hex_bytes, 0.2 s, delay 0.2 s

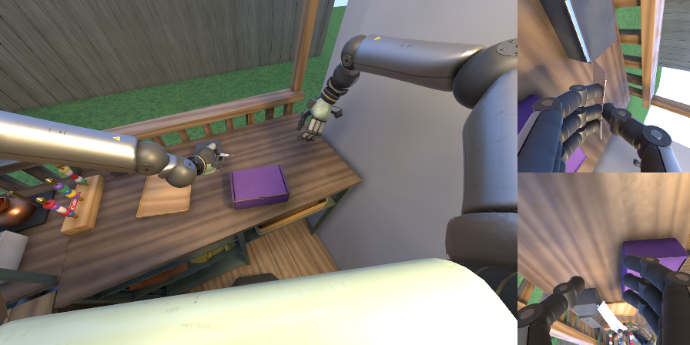R 178 461 549, -40 91 -7, 18 1 -98, 43, tips 0 -31 145, 23 30 147, 0 29 147, -23 30 146. L -157 486 448, 18 58 80, 12 -82 56, 0, tips 0 5 144, 23 -10 147, 0 -7 142, -23 -10 147. Base. Head -7 53. Camera 657, 0 80 60, 100 0 0

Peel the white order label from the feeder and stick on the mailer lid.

7F67FF802800800800A8D8008008008008008008008008008008008006AE7F67EF80858E9D0FFF800800800800800800800800800800800800800800800800800
